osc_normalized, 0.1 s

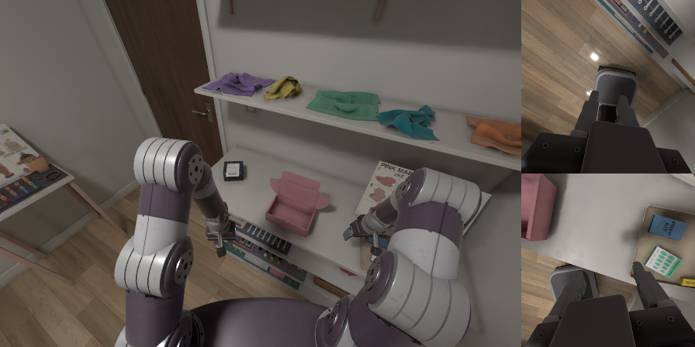R 386 -390 161, 20 -3 -98, 2 -100 3, 74. L 362 128 168, 4 0 -100, 0 -100 0, 30. Base. Camera 24 -2 866, 72 -1 -70, -1 -100 0

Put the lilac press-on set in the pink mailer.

[-0.029, -0.157, -0.045, 0.025, -0.011, 0.007, -0.58, 0.000, 0.000, 0.000, 0.000, 0.000, 0.000, 0.36, 0.000, 0.000, 0.000]
